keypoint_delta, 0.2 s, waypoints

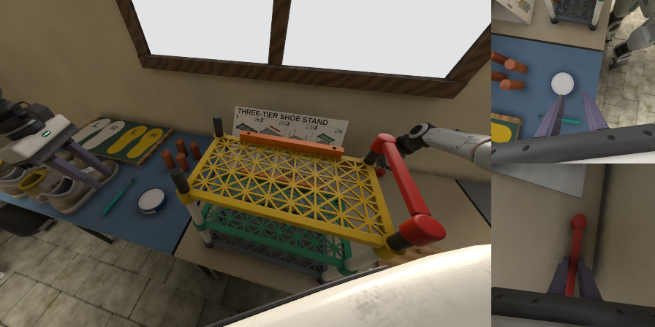R 523 559 499, -19 93 31, 25 -25 93, 19. L -411 366 286, 26 96 1, 6 0 -100, 38. Base. Head -15 47. Camera 585, 0 73 68, 100 0 0

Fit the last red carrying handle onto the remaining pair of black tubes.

R496455492506495517496505482 L499500499501500501501500501 B500500500
